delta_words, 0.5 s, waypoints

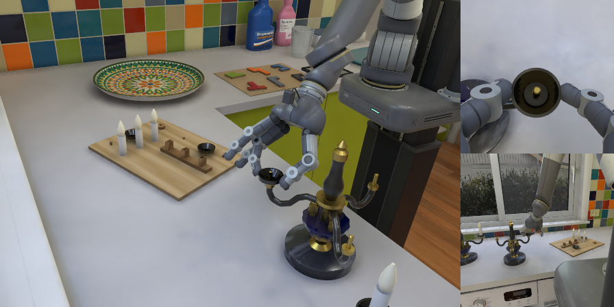R 112 449 704, -42 74 -53, -77 3 64, 47, tips 0 -38 176, 30 95 176, 0 33 177, -30 97 176. Camera 609, 3 50 86, 100 -5 0

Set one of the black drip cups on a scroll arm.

R right 0 tipnear 1 open 3t500497500i500500500m500502500r500500500
